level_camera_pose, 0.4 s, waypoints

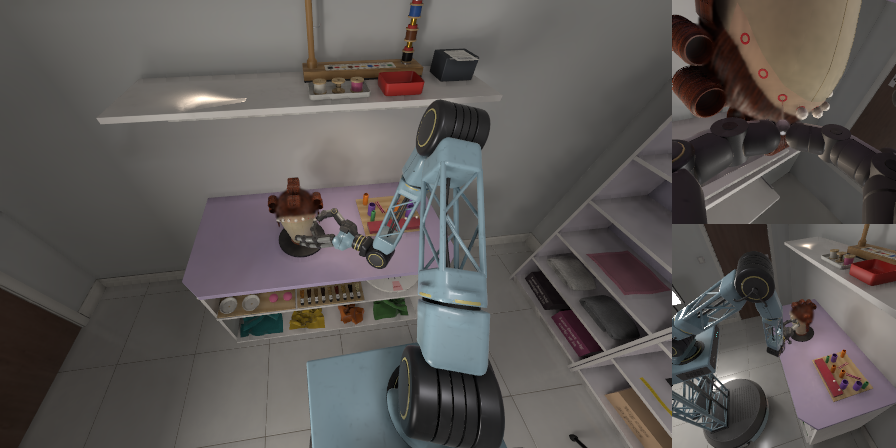R -78 718 662, -85 -4 53, -51 32 -80, 4, tips 0 -15 158, 30 95 176, 0 12 161, -30 98 176. Base. Camera 938, 0 74 67, 100 0 0
R480679415415496553449532420004t500500500i500500500m500500500r500500500 B500500500

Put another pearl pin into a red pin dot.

R480680416415496553449532420000t500507496m500490494
